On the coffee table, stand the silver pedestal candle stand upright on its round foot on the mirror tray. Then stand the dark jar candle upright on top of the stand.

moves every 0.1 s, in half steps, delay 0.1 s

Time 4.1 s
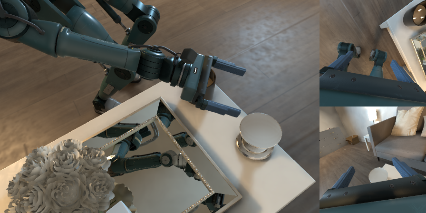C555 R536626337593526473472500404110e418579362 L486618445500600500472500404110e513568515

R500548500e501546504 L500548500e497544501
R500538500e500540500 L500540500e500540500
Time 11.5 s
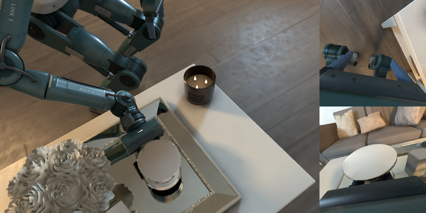C555 R487664308550526418415500448037e400604353 L486657445500600500472500404110e513608515

R500520500
R499528502
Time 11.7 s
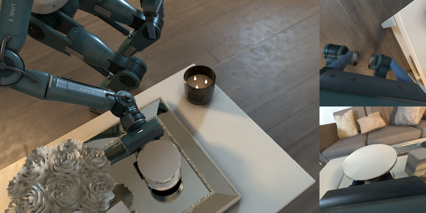C555 R487664308550526418415500448037e400605353 L486657445500600500472500404110e513608515

R499528502
R500520500
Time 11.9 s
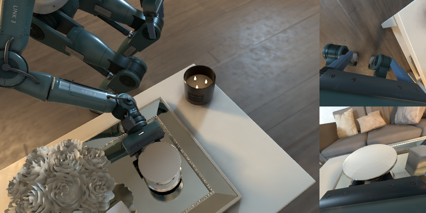C555 R487668308550526418415500448037e401607355 L486657445500600500472500404110e513608515

R500512500
R500508500
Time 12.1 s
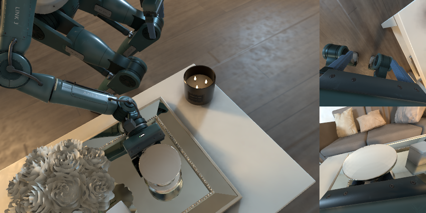C555 R487670308550526418415500448037e401609356 L486657445500600500472500404110e513608515

R499512502
hold
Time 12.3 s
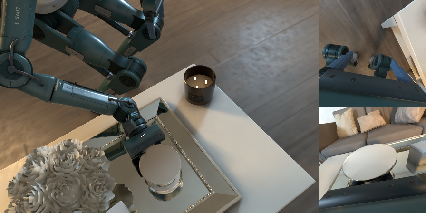C555 R487670308551526418415500448037e401609356 L486657445500600500472500404110e513608515

hold
R499514504501500503540
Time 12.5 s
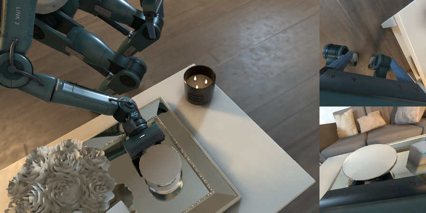C555 R487670308551525417415500448037e402610356 L486657445500600500472500404110e513608515

R496514505501500503540
R496508505502500501540
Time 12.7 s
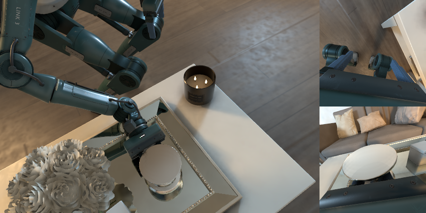C555 R487671308551525417415500448041e402610356 L486657445500600500472500404110e513608515

R495500507500500500540
R489494517500500500540
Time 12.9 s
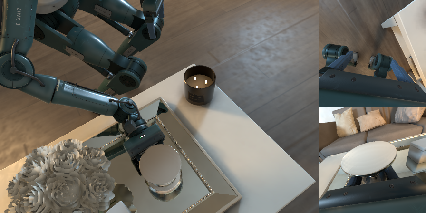C555 R486672309550526418415500448059e401610357 L486657445500600500472500404110e513608515

R480490531500500500540
R468484548500500500533
